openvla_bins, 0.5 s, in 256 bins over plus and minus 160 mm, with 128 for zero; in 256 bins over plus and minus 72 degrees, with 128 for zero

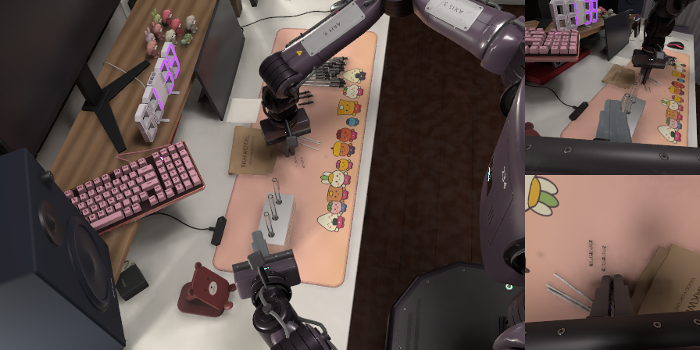R 67 -61 1333, 13 55 82, -95 30 -6, 4. L -9 123 1015, -16 -56 82, 97 -26 2, 0. Base. Camera 1837, -13 -55 -82

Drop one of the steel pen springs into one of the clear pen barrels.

118 99 61 125 125 153 0 128 128 128 128 128 128 0 128 128 128
